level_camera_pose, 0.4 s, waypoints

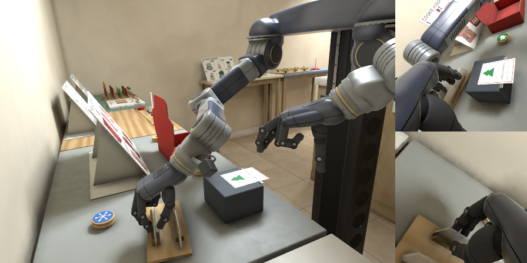R -117 354 475, -13 99 -3, -97 -13 -20, 8, tips 15 34 124, 24 56 126, 6 59 125, -10 40 66, -21 39 60. L 175 215 483, -19 97 12, 82 23 -52, 96, tips 15 12 123, 23 -106 124, 6 -106 125, -10 -40 66, -21 -39 60. Base. Camera 397, -2 30 95, 100 6 0
R471589369487599497403487480008t500500500i500500500m500500500r500500500l500500500 L544554371481597512582523448096t500500500i500500500m500500500r500500500l500500500 B500500500

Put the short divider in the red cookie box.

R471588369486599497403486480000t500504500i500495500m500494500r500500499l501500499
